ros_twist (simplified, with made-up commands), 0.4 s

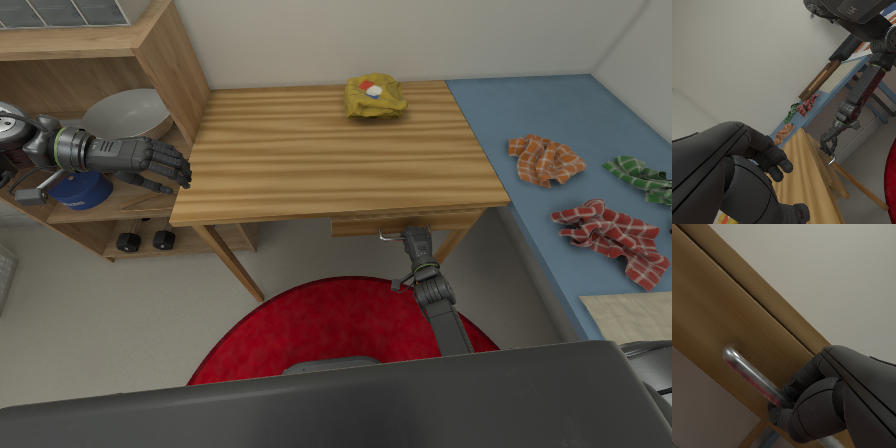R 468 -237 691, 66 -2 -75, 75 -2 66, 0, tips 13 37 103, 17 42 105, 4 39 103, -10 40 100, -23 51 91. L 451 245 982, 8 -43 -90, 5 90 -43, 31, tips 13 -18 104, 18 -61 105, 3 -61 105, -11 -61 102, -23 -63 91. Base. Head -6 57. Camera 120 -6 1332, 54 -5 -84, -10 -100 0

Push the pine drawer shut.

right_twist: {linear: {x: 0.023, y: 0.000, z: 0.000}, angular: {x: 0.00, y: 0.00, z: 0.00}}
right_gripper: {position: 0.000}
right_thumb: {thumb_x: 0.000, thumb_y: 0.000, thumb_z: 0.000}
right_index: {index_x: 0.000, index_y: 0.000, index_z: 0.000}
right_middle: {middle_x: 0.000, middle_y: 0.000, middle_z: 0.000}
right_ring: {ring_x: 0.000, ring_y: 0.000, ring_z: 0.000}
right_little: {little_x: 0.000, little_y: 0.000, little_z: 0.000}
left_twist: {linear: {x: 0.000, y: 0.000, z: 0.000}, angular: {x: 0.00, y: 0.00, z: 0.00}}
left_gripper: {position: 0.030}
left_thumb: {thumb_x: 0.000, thumb_y: 0.000, thumb_z: 0.000}
left_index: {index_x: 0.000, index_y: 0.000, index_z: 0.000}
left_middle: {middle_x: 0.000, middle_y: 0.000, middle_z: 0.000}
left_ring: {ring_x: 0.000, ring_y: 0.000, ring_z: 0.000}
left_little: {little_x: 0.000, little_y: 0.000, little_z: 0.000}
cmd_vel: {linear: {x: 0.000, y: 0.000}, angular: {z: 0.000}}
head: {pan: 0.00, tilt: 0.00}
